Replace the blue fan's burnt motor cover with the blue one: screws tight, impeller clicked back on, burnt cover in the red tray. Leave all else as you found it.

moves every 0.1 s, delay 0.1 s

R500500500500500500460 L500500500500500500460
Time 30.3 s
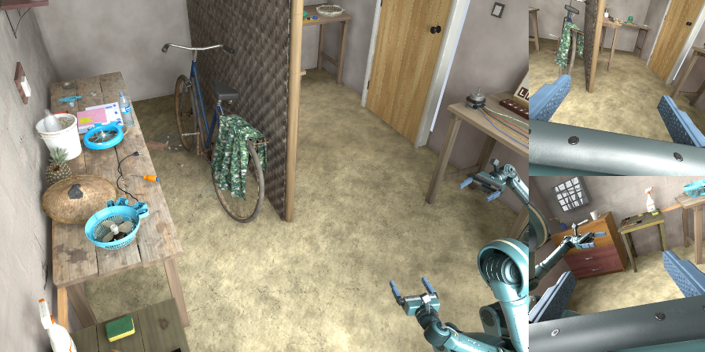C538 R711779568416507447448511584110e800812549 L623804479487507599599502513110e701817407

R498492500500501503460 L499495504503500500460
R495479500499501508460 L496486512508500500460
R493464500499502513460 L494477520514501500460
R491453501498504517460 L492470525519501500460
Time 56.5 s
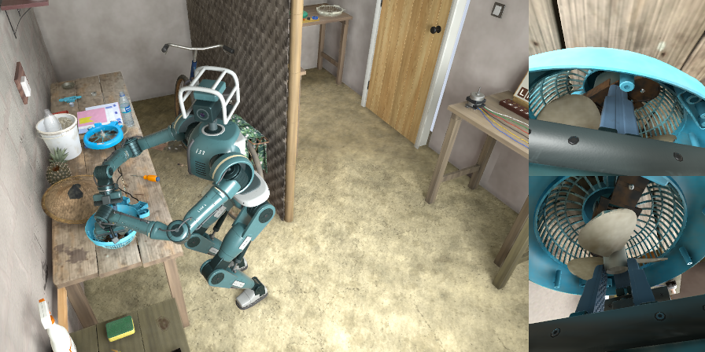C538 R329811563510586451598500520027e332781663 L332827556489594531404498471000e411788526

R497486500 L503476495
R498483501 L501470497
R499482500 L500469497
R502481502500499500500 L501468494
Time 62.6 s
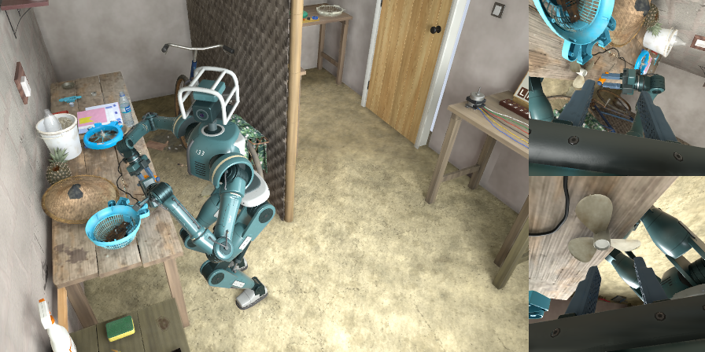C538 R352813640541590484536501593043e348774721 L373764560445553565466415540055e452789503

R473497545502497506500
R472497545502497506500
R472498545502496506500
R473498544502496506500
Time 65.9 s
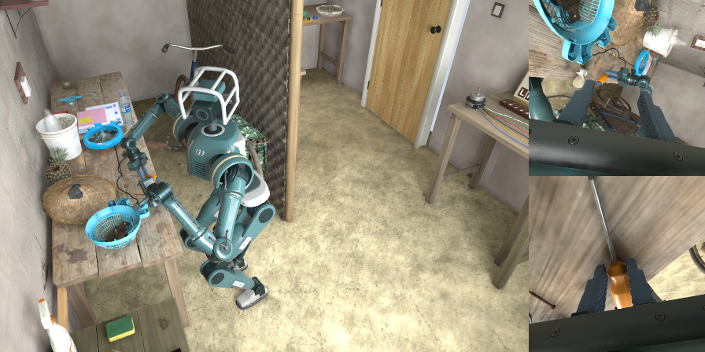C538 R335839676524597492533500594021e363758737 L373764560445553565466415540055e452789503

hold
hold
hold
R500492500
R500483500
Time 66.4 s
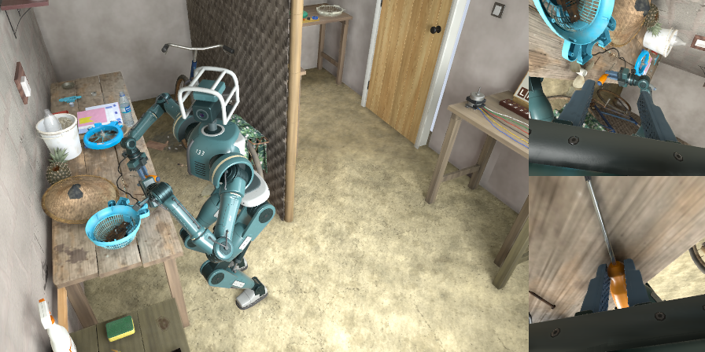C538 R335839676524597492533500594020e363758737 L373764560445553565466415540055e452789503

R500473499
R501467496499501500500
R503464487499502499500
R506465477498504497500
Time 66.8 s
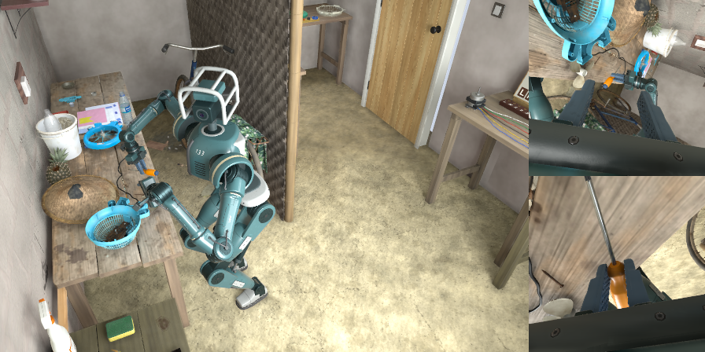C538 R336827675524597491534501594020e365755738 L373764560445553565466415540055e452789503

R509471465497506496500
R511476456496508496500
R512478451496509495500
R513479450496509495500e474522476
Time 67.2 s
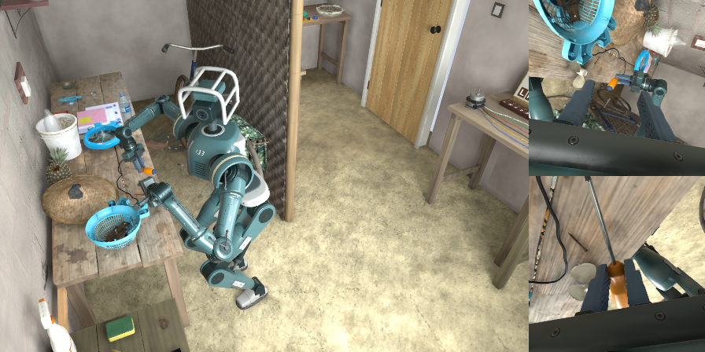C538 R339814659527595484543503590020e360760735 L373764560445553565466415540055e452789503

R512480449496509495500e473518473
R512479450495509495500e474518469
R512479450495509494500e475519466
R512479450496509494500e476516464
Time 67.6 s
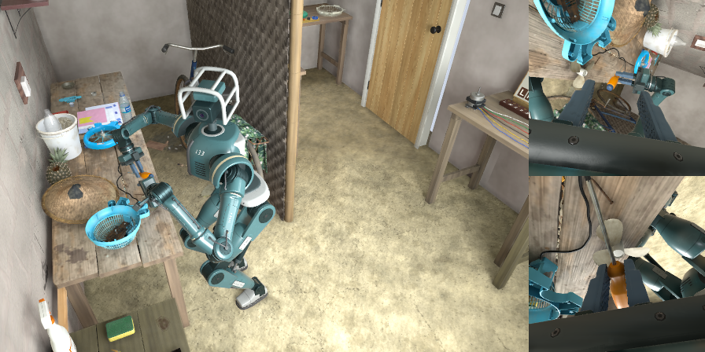C538 R344805637532591474555505583020e349769724 L373764559445553565466415540055e452789503

R512479450496509494500
R512480450496509494500
R512480450496509493500
R512479449496509493500
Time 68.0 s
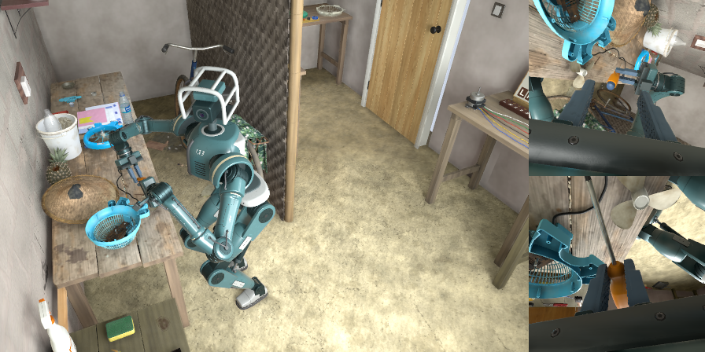C538 R349797615535587465566503575020e338775707 L373764560445553565466415540055e452788503

R512479450496508493500
R512479450496508493500
R512478450496508493500
R512479452497508493500
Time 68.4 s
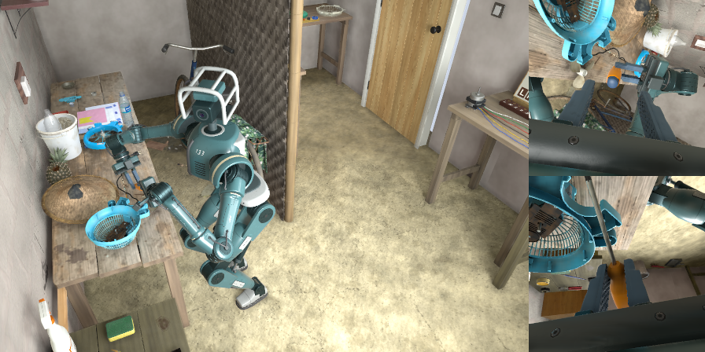C538 R354788593539581456575500566020e332777687 L373764560445553565466415540055e452788503

R510482459497507494500e496492467
R508486468498505496500e498493475
R504492483498503498500
hold
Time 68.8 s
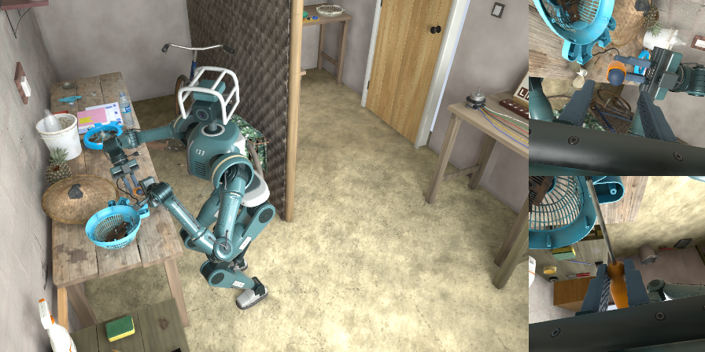C538 R358781577541576450580496560020e330774672 L373764560445553565466415540055e452788503

R499500500
R500500500500500500500
R500500500 L499501500
L494504504
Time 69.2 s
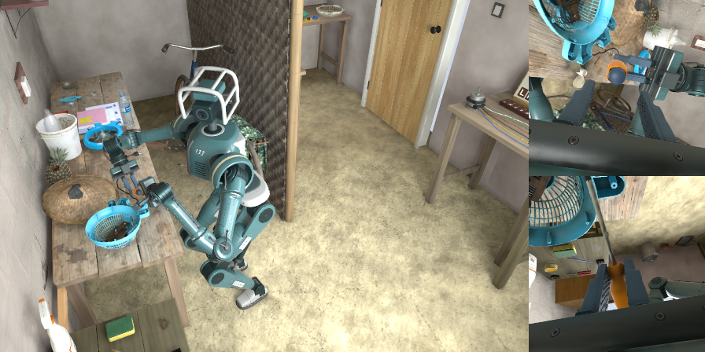C538 R358781576541576449581496559020e330774671 L373764559445553565466415540055e452788503

L489509508
L485512512
L484514515
L484514516
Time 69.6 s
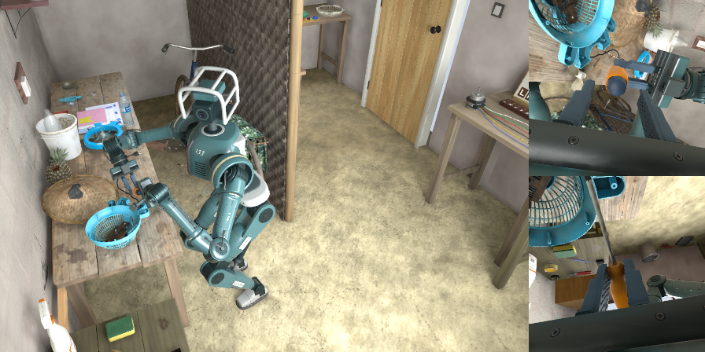C538 R358781576541576449581496559020e330774671 L367769564445553565466415540055e448791505

L485514515
L487513515
L487512514
L489510512
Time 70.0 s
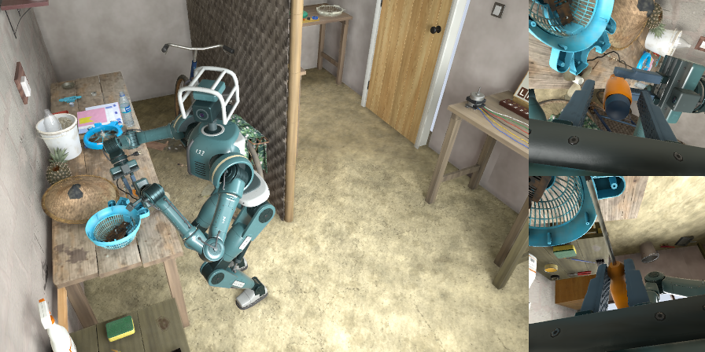C538 R358781576541576449581496559020e330774671 L362774570445553565466415540055e444794508

L492508510
L496504506
L498501502
hold
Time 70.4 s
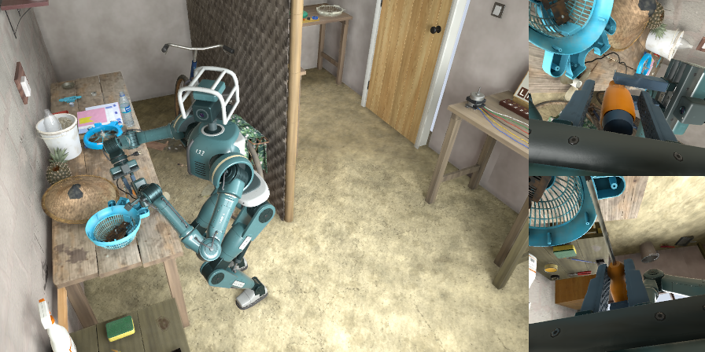C538 R357781576541576449581496559020e330774671 L359777574445553565466415540055e441795510

hold
L500500500500500500460
L500500500500500500460
L500500500500500500460
L500500500500500500460
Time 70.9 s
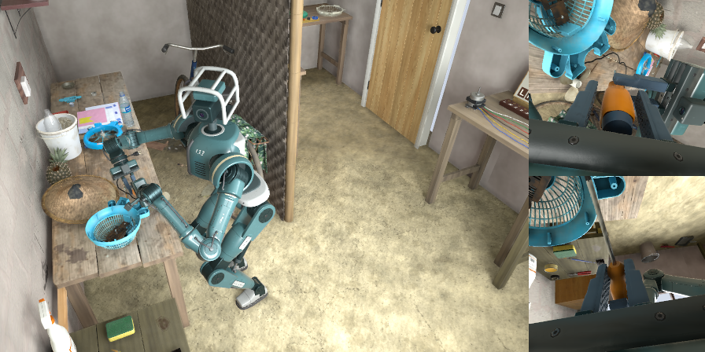C538 R357781576541576449581496559020e330774671 L359777574445553565466415540039e440795510

L501500500500500500466
hold
hold
L500500500
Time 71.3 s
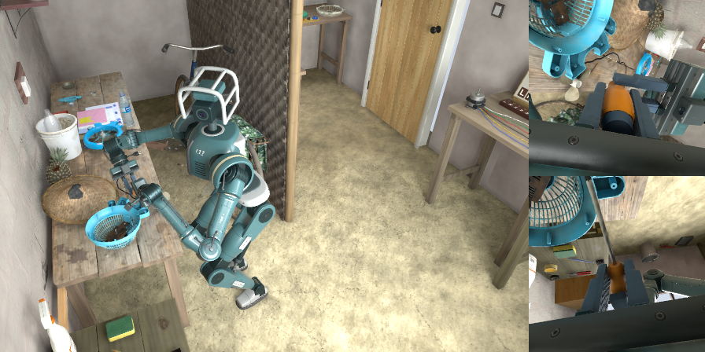C538 R358781576541576449581496559020e330774671 L359777574445553565466415540029e441795510

hold
hold
R500500500500500500526
hold
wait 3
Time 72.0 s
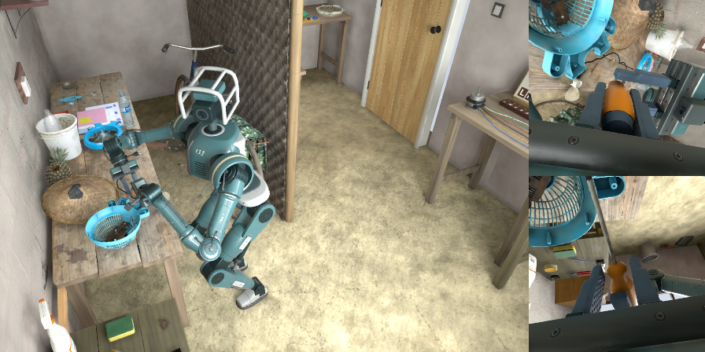C538 R358781576541576449581496559037e330774671 L359777574445553565466415540029e441795510

hold
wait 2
R497498503
R493494508
R487490515
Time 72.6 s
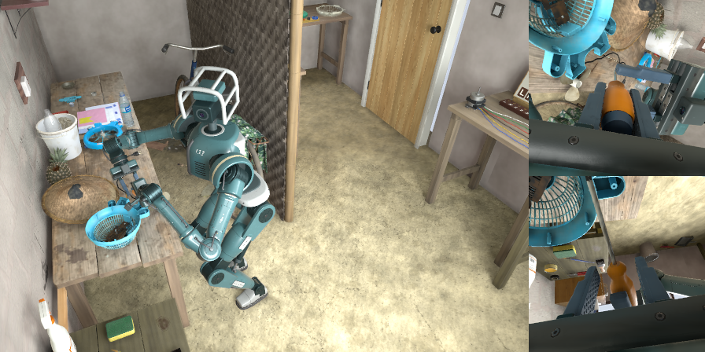C538 R357780577541576449581496559046e330774672 L359777574445553565466415540029e441795510

R483486521
R481485522
R484487519
R490491513
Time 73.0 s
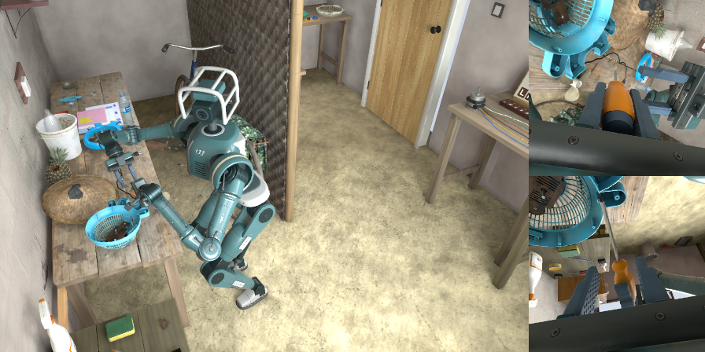C538 R351775585541576449581496559046e330772677 L359777574445553565466415540029e441795510

R495496506
R499499501
hold
hold
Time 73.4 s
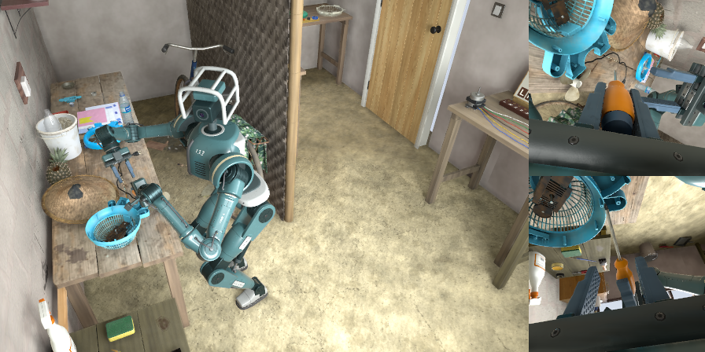C538 R348773588541576449581496559046e330771680 L359777574445553565466415540029e441795510

hold
R494502511 L495500501494503500500
R488504524 L490499502487506500500
R481506537 L486499504481509500500
R478507544 L484499504477511499500
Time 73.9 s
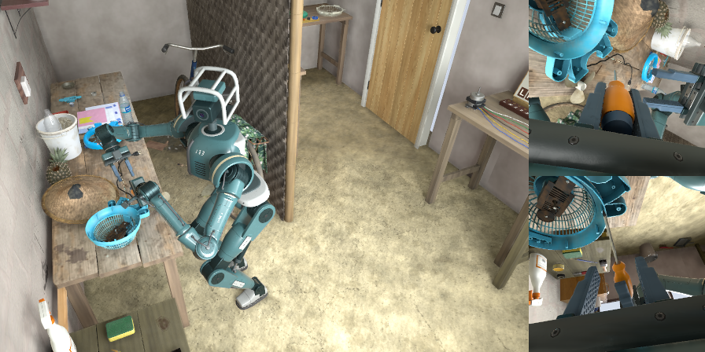C538 R346773593541576449581496559046e331772685 L357777574448558562468419549029e436792510

R477508547 L482498504476513499500
R477508547e514497542 L482497504477514498500
R477507546 L483498503478515497500
R477507547 L483498503478516497500
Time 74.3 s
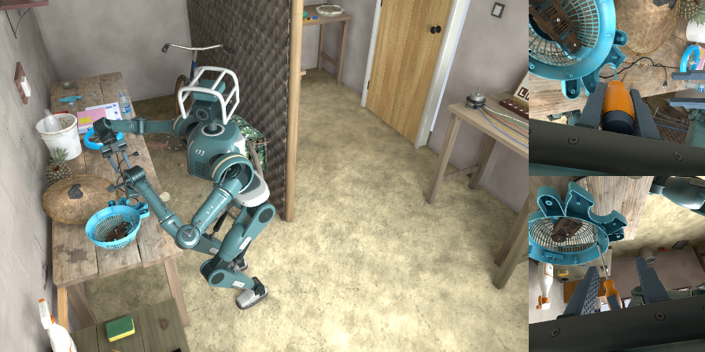C538 R336777613541575449581496559046e336772702 L350776576459578547479441578029e420779513

R477508547 L482497504479517496500
R477507546 L483496504480517495500
R480506539 L483496504481518494500e475461522
R485505529e510493516 L483497503482518493500e479455523
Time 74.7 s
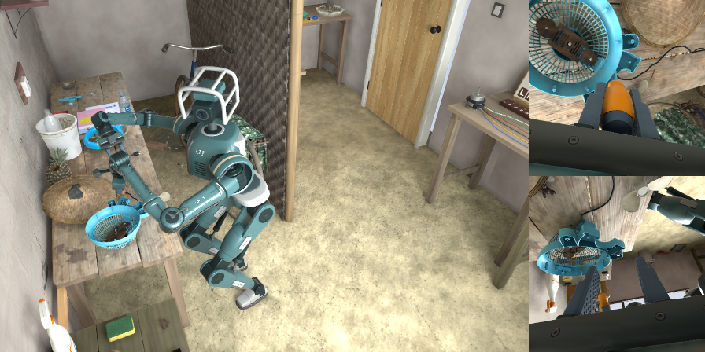C538 R327779633541575449581496559046e343770717 L342775578474592528499470595029e406765522

R492503516 L483497503483519492500e482454527
L484499503484518492500e483460531
L487512501488514493500e487481525
L492525500493509495500
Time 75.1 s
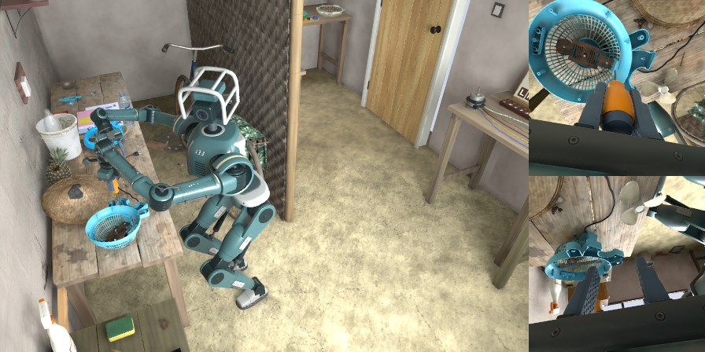C538 R323781642541575449581496559046e346768721 L335774579491599508524494597029e398746534

L496531500497504498500
L499529500
L500524500
L500518500
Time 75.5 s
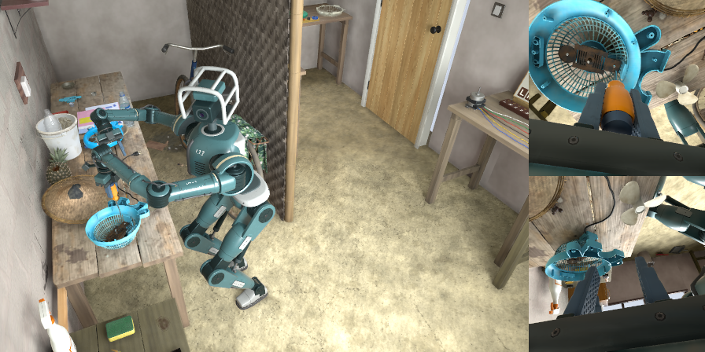C538 R323781641541576449581496559046e346768721 L333787579495600502532500595029e396751537

L500510501
hold
hold
hold
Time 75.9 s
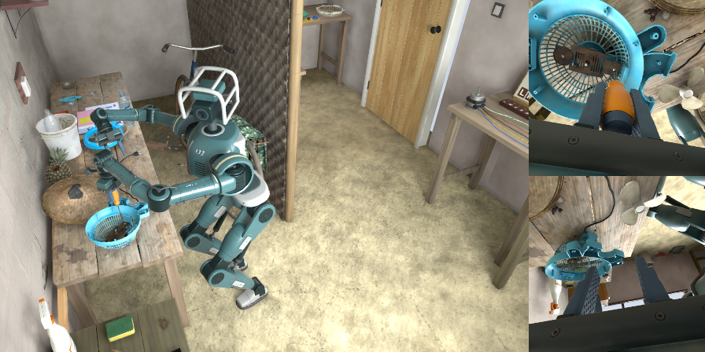C538 R323781641541576449581496559046e346768721 L333791579495600502531500595029e396753536

L502504499
L503509498
L503510498
L502508498
hold
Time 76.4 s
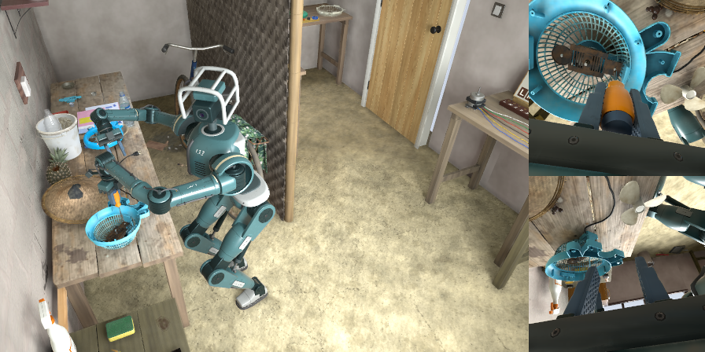C538 R323781641541576449581496559046e346768721 L334794579495600502531500595029e396755535

hold
hold
L500502500
L499504500
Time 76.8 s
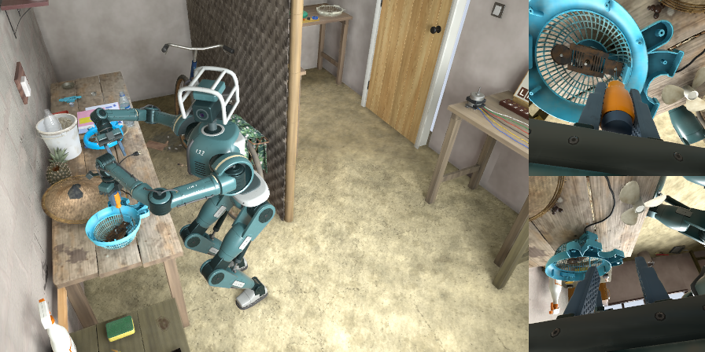C538 R323781641541576449581496559046e346768721 L334795578495600502531500595029e397755534

L500506500
L500506501
L501506500
L501505500500496500500
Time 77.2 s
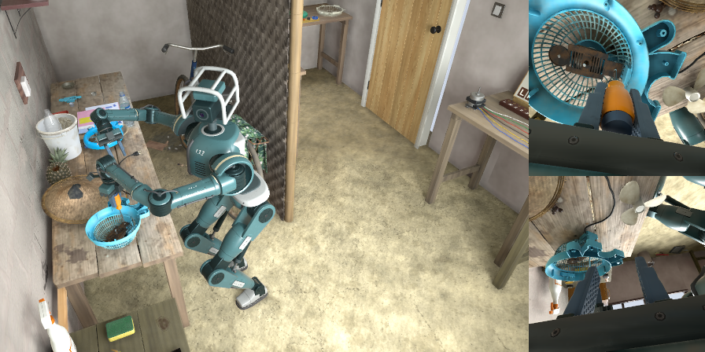C538 R323781641541576449581496559046e346768721 L334797579495600502531500595029e397757534

L500505498500477499500e500500500
L500505497500457499500e499498501
L500505497500447499500
L501505497500448499500
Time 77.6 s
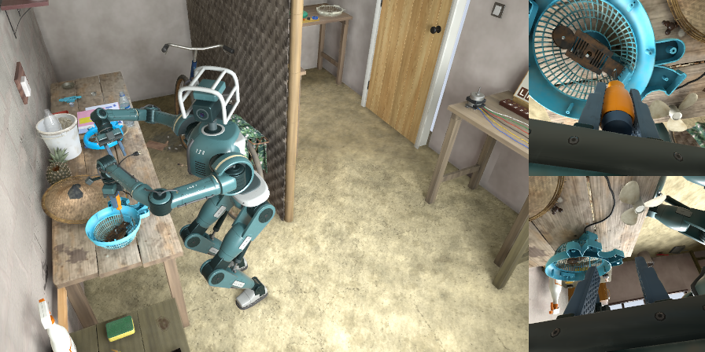C538 R323781641541576449581496559046e347768721 L334797578495600500491500600029e397756534

L501505498500466499500
R500500500 L500505499500486499500
hold
hold
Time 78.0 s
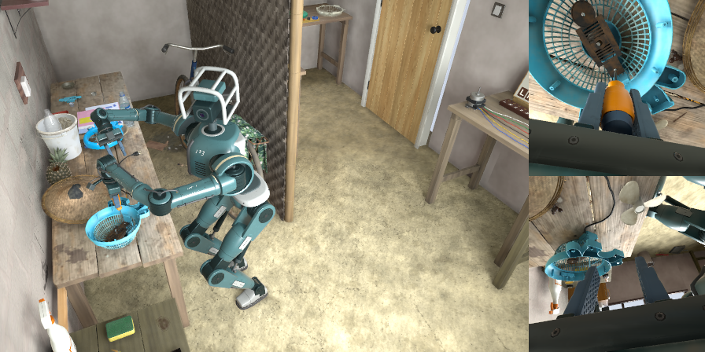C538 R323781641541576449581496559046e346768721 L334797577496600498453500588029e396756535

L500507500
L501509499500495500500
L501509499500477500500
L502509498500457499500
L502509498500447499500
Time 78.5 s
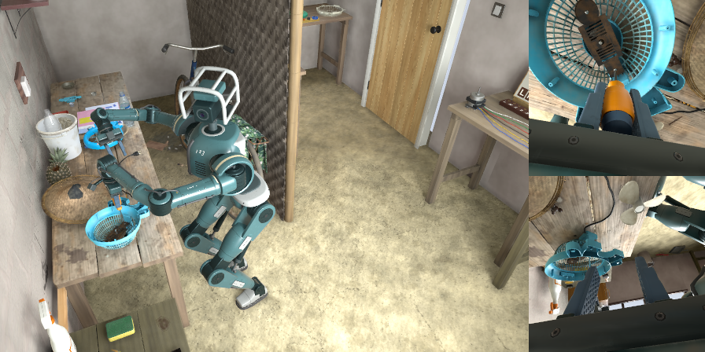C538 R323781641541576449581496559046e347768721 L335797577495600497442499581029e397757535

L503509498500445499500e499504501
L503509499501445499500e499503501
L503509499501445498500e499503501
L503509500501445498500e500506501
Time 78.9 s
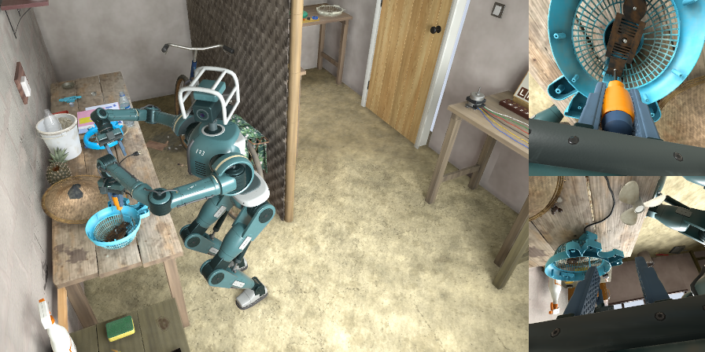C538 R323781641541576449581496559046e347768721 L336797576499600495400499508029e396757536

L503509501500445499500e498505502
Re500500500 L502509502500445499500e500498501
L502509502501444499500e499498500
L501509502501444499500e501504499
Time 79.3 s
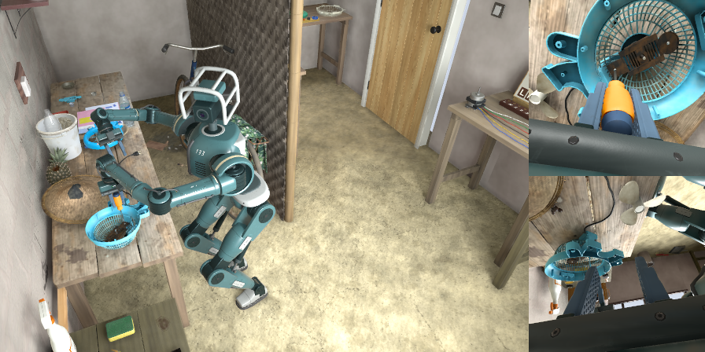C538 R323781641541576449581496559046e346768721 L337797577502600495418499443029e396756536

L501509503501445499500e499507500
L500509503501445499500e501507499
L500509503500445499500e501507498
L499509503500445499500e501507498
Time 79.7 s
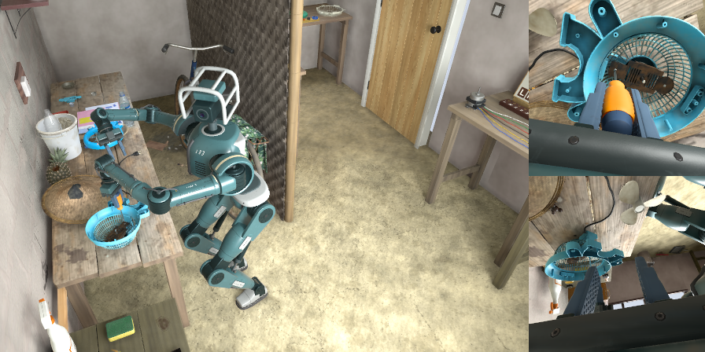C538 R323781641541576449581496559046e347768721 L337797578505600499493500400029e396756536

L498509503501445499500e501506498
L498509503501444500500
L497509502500444500500
L497509502500445499500
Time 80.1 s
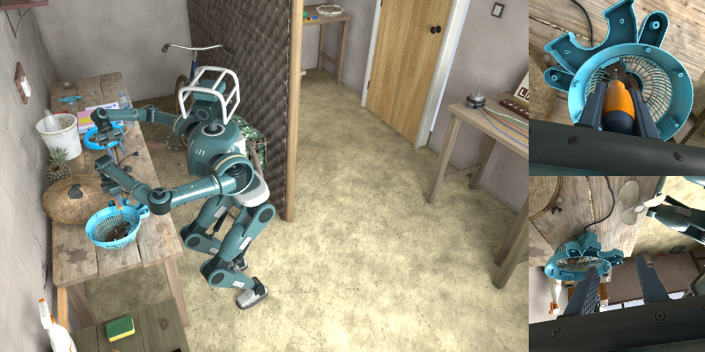C538 R323781641541576449581496559046e347768721 L337797579504600503559500419029e396757536

L496509501501445500500
L497509500500445500500e503504495
L496509499500445500500
L496509499500444499500
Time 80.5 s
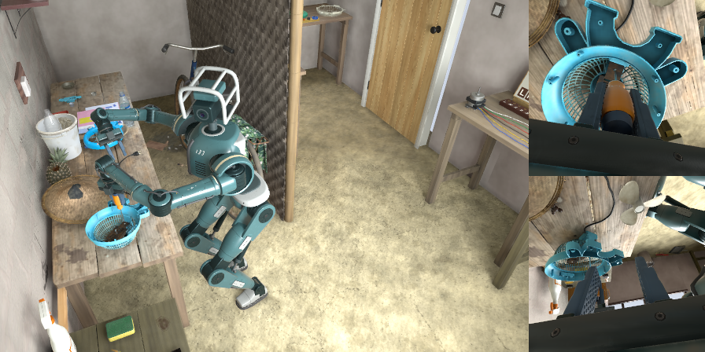C538 R323781642541576449581496559046e346768721 L336797580500600505600500494029e396758535

L496508498500448500500
L498506498500467500500
L498503499501486500500
L499499499
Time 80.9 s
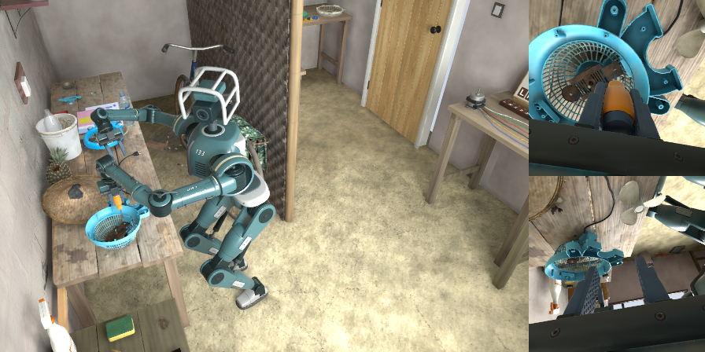C538 R323781642541576449581496559046e346768721 L335797580498600504587500548029e396758535

L499495500500502500500
L500495500500522501500
L502497501500542501500e499496500
L503500500500552501500
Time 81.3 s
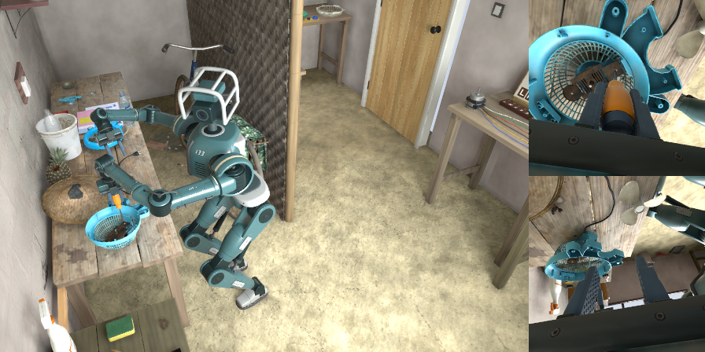C538 R323781641541576449581496559046e346768721 L335796580498600505592500540029e396758535

L503500500500554501500
L503500500500554500500
Re500501500 L503500499500553500500e499496502
L503500499500553501500
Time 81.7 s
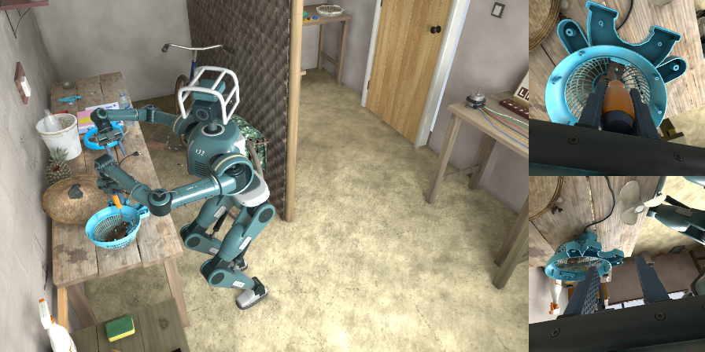C538 R323781641541576449581496559046e347768721 L336796580502600505593500463029e396757536

L502500498500554501500
L501499498500554500500
L501500497500554500500
L501500497500554501500e500495500
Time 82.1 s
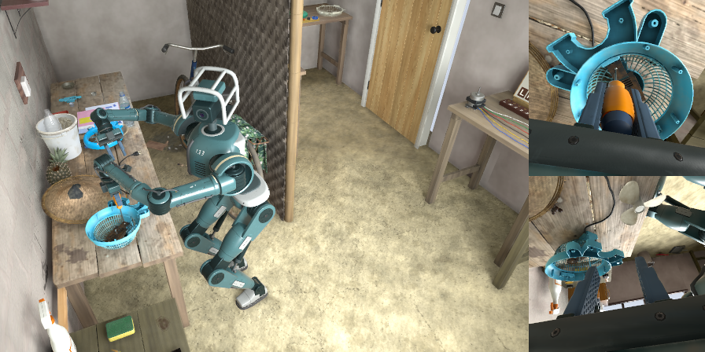C538 R323781641541576449581496559046e347768721 L337796579505600502539500408029e395756537

L500500497500554501500
L499500497500554501500
L499500497500554500500
L499500497500554500500
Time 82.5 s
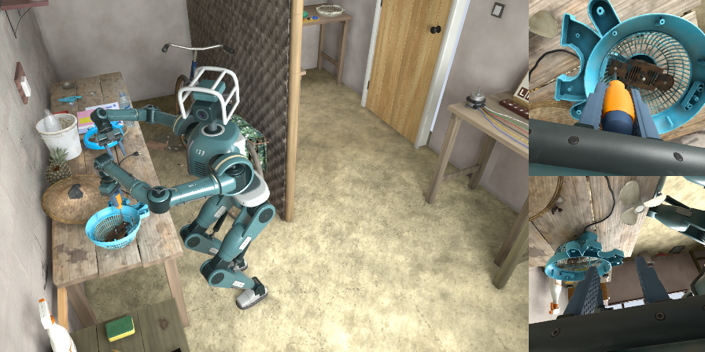C538 R323781641541576449581496559046e347768721 L337796577504600498462500408029e395755537

L498500498500554501500e502495498
L497500499500554501500
L497499499500554501500
L497499500500554501500
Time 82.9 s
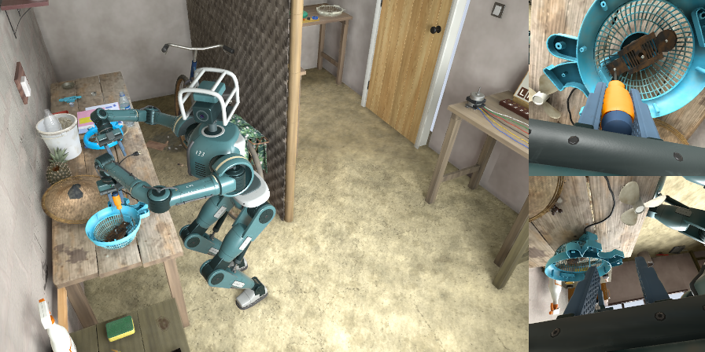C538 R323781641541576449581496559046e346769721 L336796576502600495407500463029e396754536

L497500500500554501500e502498497
L497500501500554500500
L497500501500554500500
L498500502500554501500
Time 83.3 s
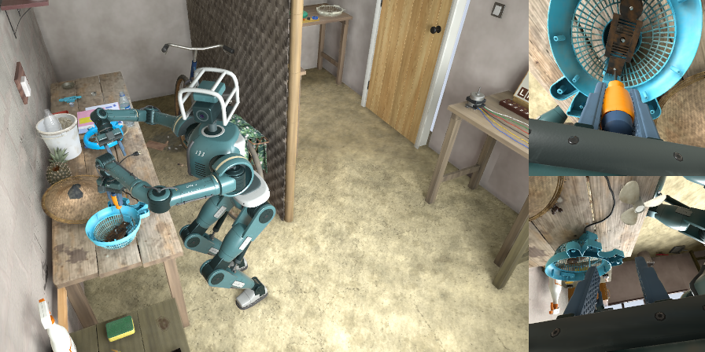C538 R323781641541576449581496559046e346769721 L335796577498600495409500541029e396754536

L498500502500554501500e503499496
L499500502500554501500
L499500502500554501500
L499500503500554500500
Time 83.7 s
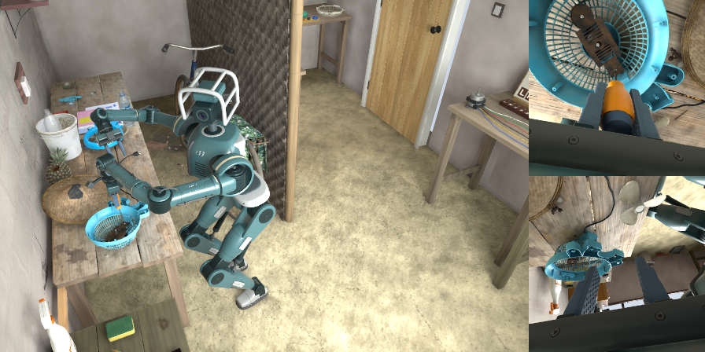C538 R323781641541576449581496559046e346769721 L334796577495600498466500594029e397754535

L500500503500550500500e501499499
L500500502500531500500
L500499500500512500500
hold
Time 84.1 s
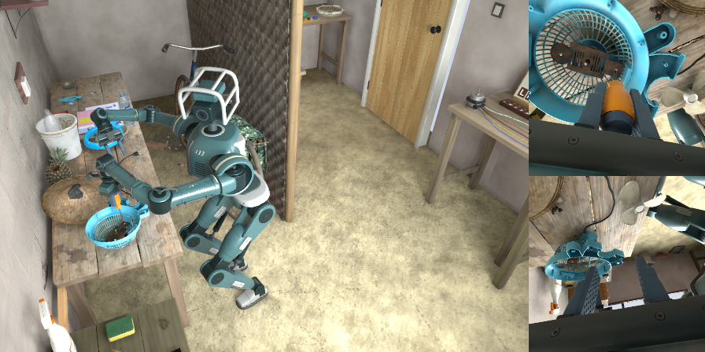C538 R323781641541576449581496559046e346768721 L334796578495600501531500595029e397754534

hold
L501502501
L501504501
L501506501
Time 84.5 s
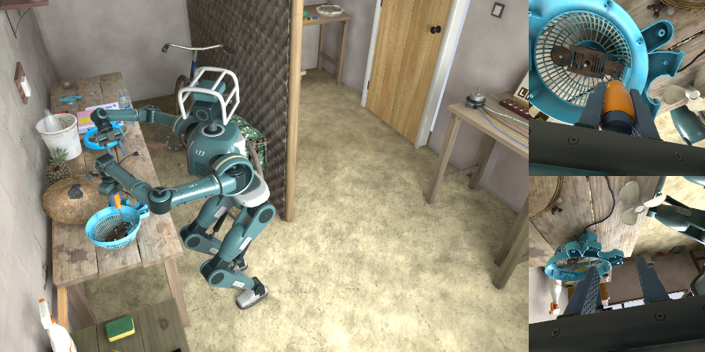C538 R323781641541576449581496559046e346769721 L334796579495600502533500594029e397754534

L501506500
L501506500
L501508499500496500500
L500509498500478499500
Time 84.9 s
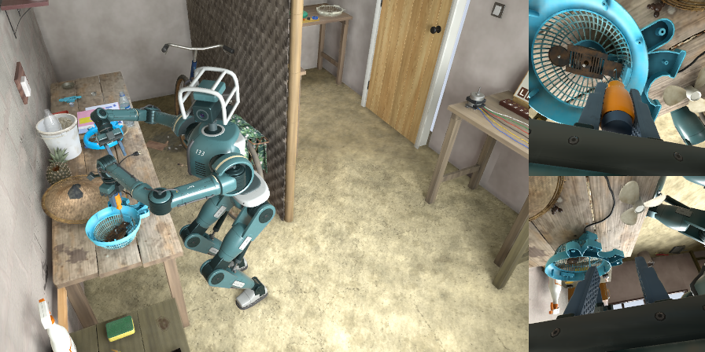C538 R323781641541576449581496559046e346768721 L334797579495600501533500594029e397755534

L500509497500458499500
L501509497500447499500
L501509497500445499500e499502501
L502509497501444498500e498501502
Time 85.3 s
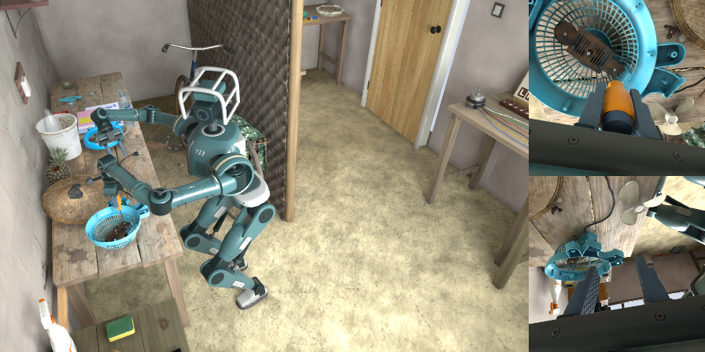C538 R323781641541576449581496559046e346768721 L334797578494600499483500599029e397755534

L502509497501444498500e498503502
Re499504499 L503509498500444498500e498505501
L504509499500444498500e499504502
L504509499501445498500
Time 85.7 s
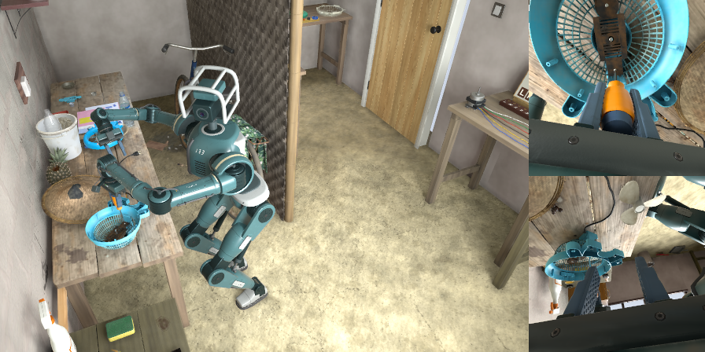C538 R323781641541576449581496559046e347768721 L335797577496600496418499557029e396755535

L504509500501445498500
L504509501501444498500
L504509501501444498500
L503509502501444498500e499506501
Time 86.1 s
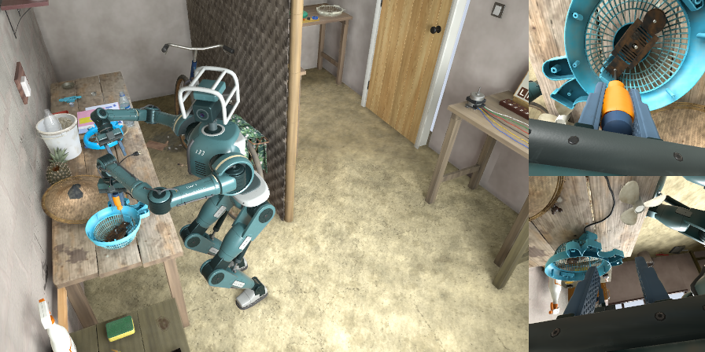C538 R323781641541576449581496559046e347768721 L336797577500600494402499481029e396756536

L503509502501444498500e499505501
L502509503501444498500e500506500
L502509503501444499500e500507499
L501509503501444499500e500506499
